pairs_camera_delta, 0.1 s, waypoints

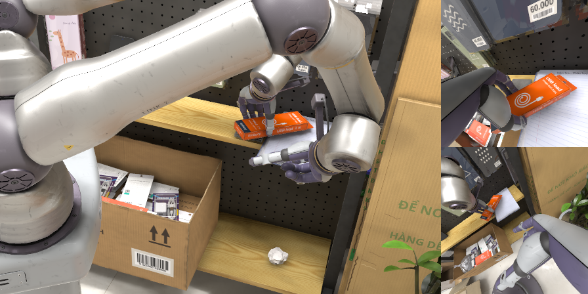R 108 34 1072, -77 18 62, 64 12 76, 71, tips 17 -12 136, 28 114 138, 5 37 99, -11 31 88. L 109 -62 1424, 12 76 64, 36 57 -74, 54, tips 17 -15 137, 26 -86 138, 6 -86 138, -15 -85 134. Camera 825, 6 -81 -58

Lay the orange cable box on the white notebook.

R: position x=+0 y=+0 z=+1 rotation rx=-0.1 ry=+0.0 rz=+0.0 grip=-1 thumb thumb_x=+0 thumb_y=+0 thumb_z=+0 index index_x=+0 index_y=-1 index_z=+0 middle middle_x=+0 middle_y=+1 middle_z=+0 ring ring_x=+0 ring_y=+0 ring_z=+1 | L: position x=+37 y=+10 z=-2 rotation rx=+0.2 ry=-3.0 rz=-2.9 grip=-15 thumb thumb_x=+1 thumb_y=-17 thumb_z=-2 index index_x=-1 index_y=+10 index_z=-1 middle middle_x=+0 middle_y=+5 middle_z=-1 ring ring_x=+0 ring_y=+2 ring_z=-1
